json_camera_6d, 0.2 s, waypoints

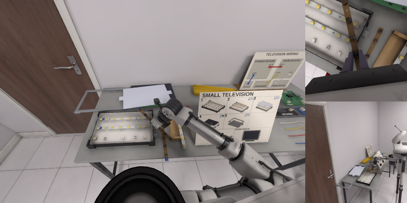R 21 128 633, -25 45 86, 75 -46 46, 17. Base. Camera 625, 0 -70 -72
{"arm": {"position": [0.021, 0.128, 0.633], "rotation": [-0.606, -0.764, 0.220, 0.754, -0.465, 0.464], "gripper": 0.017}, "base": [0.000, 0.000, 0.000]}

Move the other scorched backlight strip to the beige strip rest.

{"arm": {"position": [0.069, 0.125, 0.636], "rotation": [-0.356, -0.873, 0.333, 0.924, -0.274, 0.268], "gripper": 0.000}, "base": [0.000, 0.000, 0.000]}
